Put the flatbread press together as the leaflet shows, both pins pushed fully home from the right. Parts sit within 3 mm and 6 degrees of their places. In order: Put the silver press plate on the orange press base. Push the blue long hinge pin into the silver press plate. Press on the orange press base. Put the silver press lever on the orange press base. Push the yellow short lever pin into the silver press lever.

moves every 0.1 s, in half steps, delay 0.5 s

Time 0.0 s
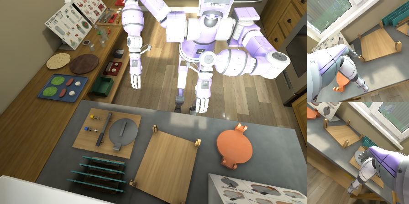C555 R466671412500600500491500400096t515488623i521606624m504606625r487607622e471571489 L547666365500600500508500600096t515512623i521394624m504394625r487393622e625624383

hold
Rm500498500
Ri498500500m500481499r500489501
Ri496500500m500456485r500458494
Ri495500500m502445462r502437467
Rm502459456r503449447
Ri498500500m502482469r502478457
Rr501496479
Rm500499494r500499493
Rm500500495r500500495
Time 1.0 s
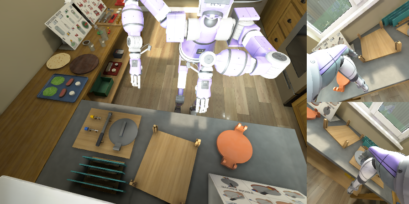C555 R466671412500600500491500400081t515488623i517606624m504561609r488563613e471571489 L547666365500600500508500600096t515512623i521394624m504394625r487393622e625624383

B501498499
B505494496
B510489492
B516483487
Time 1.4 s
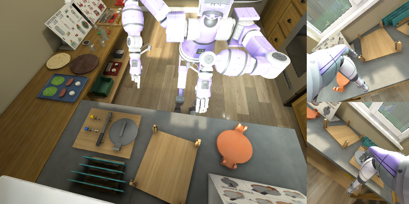C555 R466671412500600500491500400072t515488623i516605624m506543578r490539569e471571489 L547666365500600500508500600096t515512623i521394624m504394625r487393622e625624383

B520478483
B524473480
B526469478
B529466476
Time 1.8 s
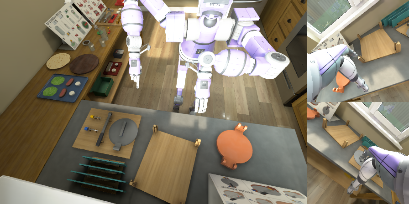C555 R463671412500600500490500400072t515488623i515605624m506543574r490540566e468571488 L544666363500600500510500600096t515512623i521394624m504394625r487393622e621624380

B531464473
B531464473
B531464473
B531465474
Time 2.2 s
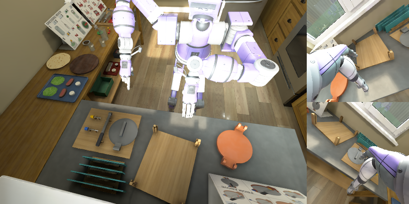C555 R447671409500600500484500401072t515488623i515605624m506543574r490540566e457571486 L525666356500600500515500599096t515512623i521394624m504394625r487393622e603624369

B530466475
B528468476
B525471479
B521475482
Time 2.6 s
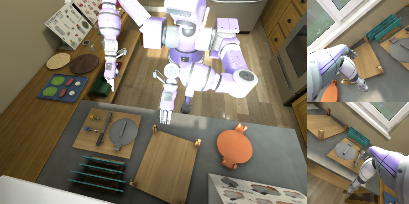C555 R424671407500600500476500403072t515488623i515605624m506543574r490540566e440571483 L497666348500600500523500597096t515512623i521394624m504394625r487393622e576624355

B516481486
B512486489
B507493494
hold
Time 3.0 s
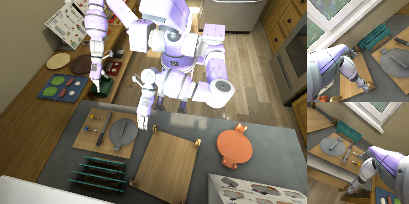C555 R404672407500600500469500405072t515488623i515605624m506543574r490540566e425571481 L472666343500600500530500595096t515512623i521394624m504394625r487393622e552624344

hold
hold
hold
hold
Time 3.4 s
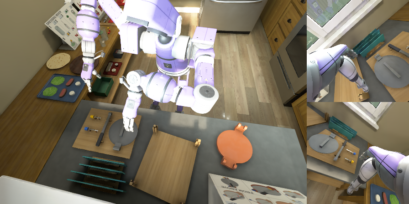C555 R394672408500600500466500406072t515488623i515605624m506543574r490540566e418571481 L461666342500600500533500594096t515512623i521394624m504394625r487393622e540624340

hold
hold
R497504492499500497500t500504501i500497501 L496506500500506500500t500497501i500503501m500504500r500504500
R493510483t500509501i500491501e478514491 L490512502500514500500t500491501i500509501m500509500r500510500
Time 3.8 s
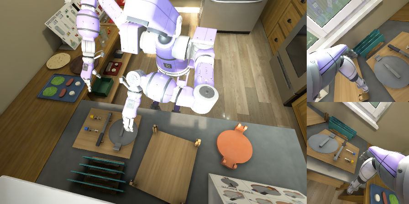C555 R395671408500600500466500406072t515488623i515605624m506543574r490540566e419571481 L461666342500600500533500594096t515512623i521394624m504394625r487393622e541624340

R488516474498498495500t500511501i500489501e465528494 L486522502498522499500t500488501i500511501m500512500r500512500
R485518468497496492500t500513500i500488500e456540498 L483528503498528499500t500489500i500512500m500512500r500512500
R482524460496496489500t500512500i500487500e446556500 L479530501498534499500t500489500i500511500m500512500r500512500
R480526454496498489500t500513500i500487500e443566498 L477530502498536499500t500488500i500511500m500512500r500512500
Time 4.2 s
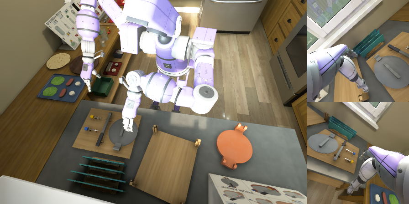C555 R395672408501600500466500406071t515489623i515605624m506543574r490540566e418571480 L461666342500600500535500594096t515512623i521395624m504395625r488394622e541624340

R480528450496496487500t500514500i500487500e443572494 L477534502498536499500t500487500i500511500m500512500r500512500
R480530447496496487500t500513500i500488500e445578488 L477532502499536502500t500488500i500511500m500512500r500512500
R478532446496496487500t500503500i500497500 L479532503499536502500t500490500i500512500m500512500r500512500
R476532445496496487500t500509499i500490499m500500498r500501498 L479534503498536499500t500491500i500505500m500505500r500505500
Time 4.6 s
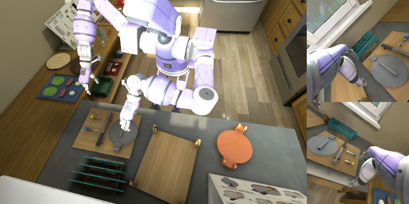C555 R392676401507600499468501405047t515504624i516589625m506543574r490540566e408580480 L457672342501600499553501585072t515497624i521410626m504410625r488410622e542627340

R478530446495498488500t500501500i500498500m500500501r500501500 L478532500498534499500t500498500i500506500m500505500r500504500
R478532446495498488500t500503500m500500501r500500501 L477534502500534500500t500497500r500502500
R478534446497496487500t500507499i500493499m500501500r500499500 L479534503500536500500m500501500
R479532444497496487500t500500501i500501500m500501500r500499500 L479532503497536501500t501489498i500506499m500503499
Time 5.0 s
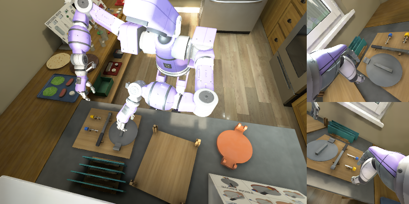C555 R388683389517598496471502404026t515518624i516575625m506543574r490540566e396598478 L452679343501600497575501567042t515482624i521425626m504425625r488425622e543632339

R477532444495496488500t500499500 L477532502497536501500t500499500i500501500m500501500e492508503
R476532445495498488500m500500501 L477532502498536499500t500501500i500499500
R476534445496498487500 L477534502498536499500
R478532446496496487500t500499500i499500500 L479534503500536500500
